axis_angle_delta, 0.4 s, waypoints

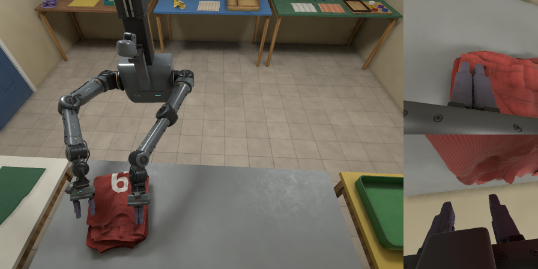R 837 -192 915, 77 15 -62, -19 98 0, 51. L 858 54 884, 81 4 -59, 5 -100 0, 6. Base. Camera 1224 348 1937, -65 0 -76, 0 100 0

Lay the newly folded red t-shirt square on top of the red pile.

right position: 2.1 0.2 -4.6; rotation: 0.13 -0.97 0.22 0.1; gripper: 4.9
left position: 0.0 0.0 0.0; gripper: 0.3
